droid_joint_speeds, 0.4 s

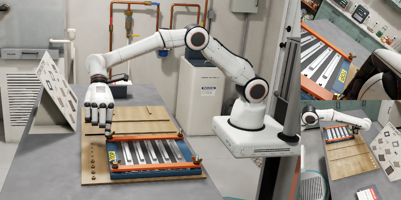R joints 2 46 66 25 93 -137, 715 164 75, -1 24 -97, 0 97 24, 0, tips 30 62 114, 25 66 176, 9 62 106, -14 57 94, -31 55 85. Torso joints 475. Base. Camera 796 1361 645, -19 -92 -34, -98 18 5

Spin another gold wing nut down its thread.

[0.05, 0.06, -0.11, -0.06, 0.09, -0.03, 1.00, 0.000, 0.000, 0.000, 0.000, 0.006, 0.002, 0.000, 0.000, 0.000, 0.000, 0.000, 0.000, 0.000, 0.000, 0.000, 0.000, 0.000, 0.000, 0.000]
